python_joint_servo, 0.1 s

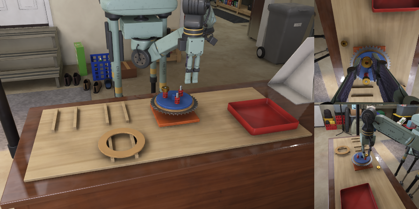R joints -52 121 74 76 62 111 -121, 732 63 153, 0 0 -100, 100 -4 0, 25. Torso joints 603. Base. Camera 1520 -257 520, -84 21 -50, 24 97 1
arm.servo_j([-0.914, 2.111, 1.290, 1.327, 1.078, 1.931, -2.114])
arm.gripper.move(0.025)
torso.move(0.603)
base.move(0.000, 0.000, 0.000)

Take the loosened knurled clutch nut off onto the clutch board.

arm.servo_j([-0.942, 2.036, 1.244, 1.308, 1.169, 1.973, -1.568])
arm.gripper.move(0.016)
